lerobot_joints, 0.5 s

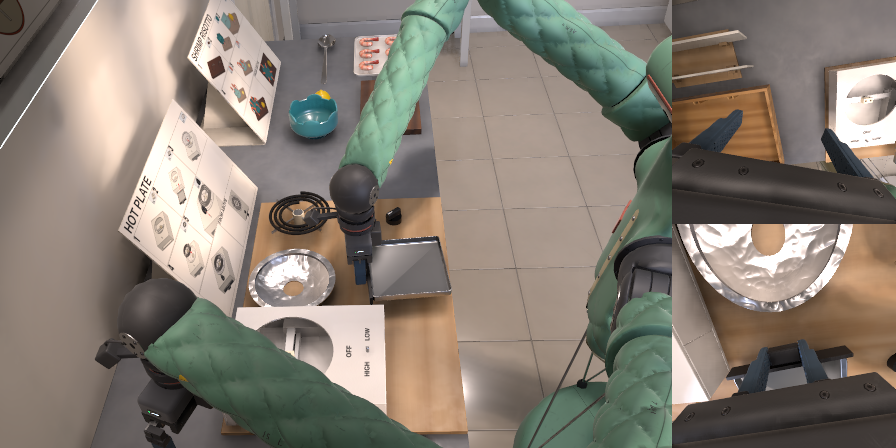R joints 126 4 -118 106 -57 60 57, 607 200 65, 0 1 -100, 46 -89 0, 39. L joints -1 111 15 95 112 -100 9, 608 706 286, 0 0 -100, 0 -100 0, 110. Torso joints 489. Camera 209 1043 1053, 34 -65 -68, -91 -40 -7
{"right_j1.pos": 126.5, "right_j2.pos": 3.9, "right_j3.pos": -118.1, "right_j4.pos": 105.8, "right_j5.pos": -57.3, "right_j6.pos": 59.9, "right_j7.pos": 56.7, "right_grip.pos": 36, "left_j1.pos": -1.4, "left_j2.pos": 110.7, "left_j3.pos": 14.7, "left_j4.pos": 94.5, "left_j5.pos": 111.7, "left_j6.pos": -100.4, "left_j7.pos": 9.5, "left_grip.pos": 100, "t1.pos": 489.0}

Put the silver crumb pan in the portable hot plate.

{"right_j1.pos": 126.4, "right_j2.pos": 6.3, "right_j3.pos": -111.5, "right_j4.pos": 110.9, "right_j5.pos": -59.0, "right_j6.pos": 64.3, "right_j7.pos": 36.9, "right_grip.pos": 0, "left_j1.pos": -1.6, "left_j2.pos": 110.6, "left_j3.pos": 14.7, "left_j4.pos": 94.5, "left_j5.pos": 111.7, "left_j6.pos": -100.3, "left_j7.pos": 9.4, "left_grip.pos": 100, "t1.pos": 490.0}
